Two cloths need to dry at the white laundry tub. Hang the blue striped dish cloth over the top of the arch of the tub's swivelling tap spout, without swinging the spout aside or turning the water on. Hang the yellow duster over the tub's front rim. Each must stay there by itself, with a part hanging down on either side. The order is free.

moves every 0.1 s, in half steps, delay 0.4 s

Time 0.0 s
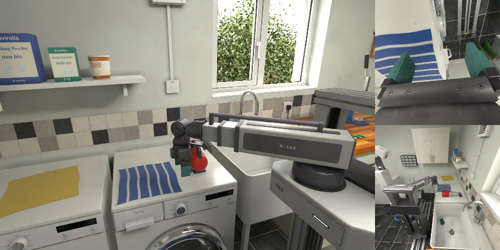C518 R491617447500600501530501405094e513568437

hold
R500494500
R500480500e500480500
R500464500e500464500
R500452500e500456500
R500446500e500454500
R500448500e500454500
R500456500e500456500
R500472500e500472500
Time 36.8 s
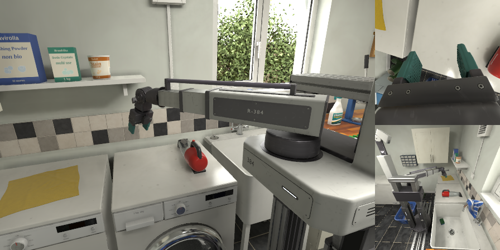C518 R434582482468591527570503571067e473538456

R390500462502486500500
R392500462500488500500
R392500462500488502500
R392500462500488502500
R392500462502488500500
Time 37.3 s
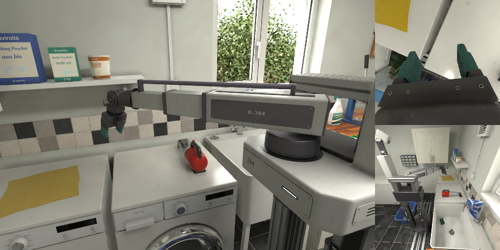C518 R405582472466591524560501580067e447538451

R392500464502490500500
R394500464502490500500
R404500466500490500500
R413500469500492500500
R432498477500494500500
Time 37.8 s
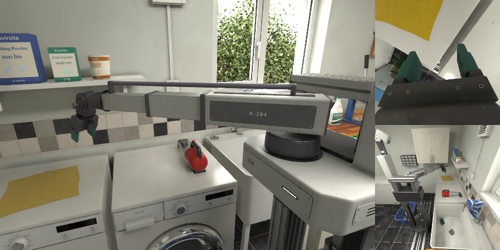C518 R377582462464591521551501586067e421538444

R452498484
R475500491500498502500
R490500497
hold
hold
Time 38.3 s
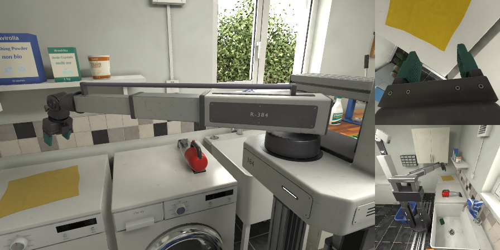C518 R354582454463591519545500589067e397538439

hold
R500504500
R500514500e500514500
R500526500e500526500
R500536500e500536500
R500546500e498542500
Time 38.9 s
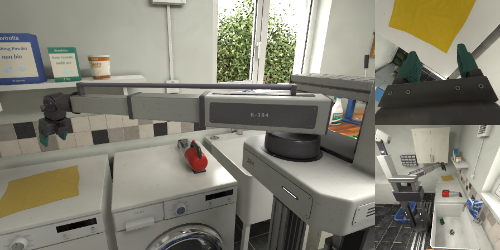C518 R352582454462591519545500590067e394538438

R500554500e496546501
R500558500e496546501
R500558500e496546501
R500556500502500502500e498546500
R500556500e498546500
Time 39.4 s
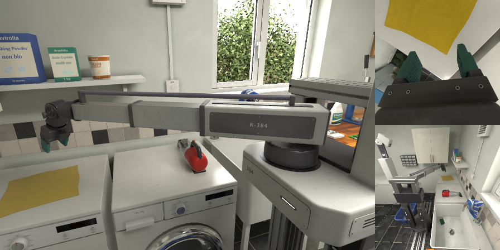C518 R352591454462591518545500590067e394545438

R500556500e500546500
R500556500e500546500
R500556500e500546500
R500558500e500546502
R500556500e500546502
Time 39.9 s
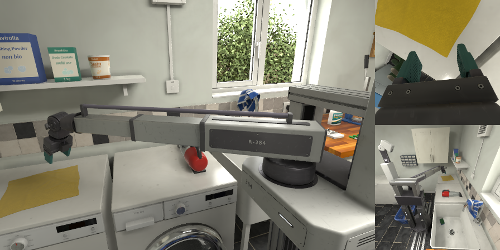C518 R352604454463591518545500590067e394558438

R500554500e500544500
R500556500e500544500
R500556500e498544502
R500556500e500544500
R500556500e500546500
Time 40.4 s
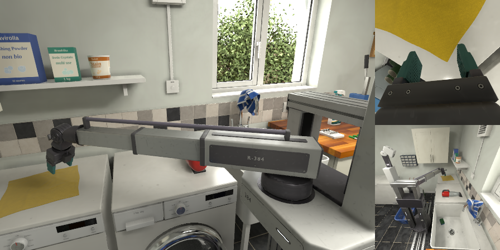C518 R352616454463591518545500590067e394570438

R500556500e500546500
R500554500e500544500
R500550500e502546500
R500540500e504542499
R500528500e504528499
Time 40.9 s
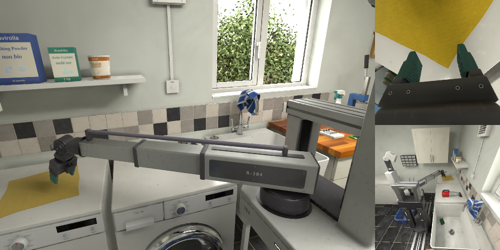C518 R352629454463591518545500590067e394583438

hold
hold
hold
hold
hold
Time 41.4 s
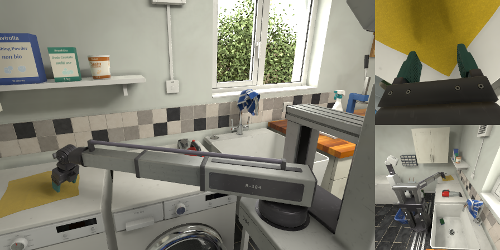C518 R352638454462591519545500590067e394594438

R500508500e500508500
R500522500e500522500
R500536500e500536500
R500540500e500540500
R500534500e500534500
hold
